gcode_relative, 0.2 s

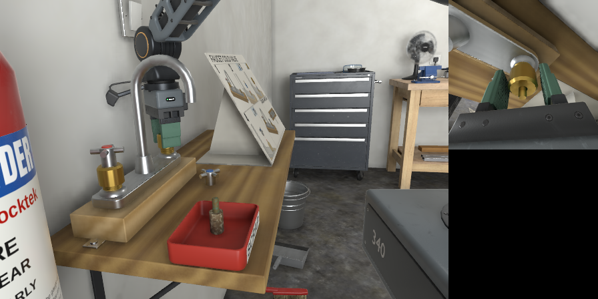R 496 -379 92, 0 0 -100, 56 -83 0, 47. Base. Camera 307 264 240, 10 -96 -26, -99 -9 -4

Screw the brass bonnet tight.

G91 G1 X-0.1 Y0.0 Z0.0 A-0.2 B-0.3 C9.8 S28.4
